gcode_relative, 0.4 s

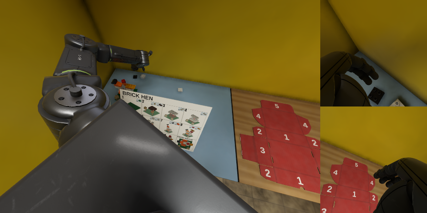R 461 -332 1290, 0 0 -100, 100 0 0, 81, tips 13 -10 103, 18 89 104, 3 90 105, -11 90 102, -24 88 86. L 488 563 944, 31 5 -95, 18 -98 1, 48, tips 13 -10 104, 20 -70 105, 5 -70 105, -8 -33 55, -17 -33 50. Base. Head 40 61. Camera 102 43 1519, 36 31 -88, 65 -76 0

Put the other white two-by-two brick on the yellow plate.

T1 G91 G1 X0.4 Y-0.2 Z-0.1
T2 G91 G1 X6.3 Y1.3 Z-22.4 A-0.1 B-0.8 C6.6 S47.6
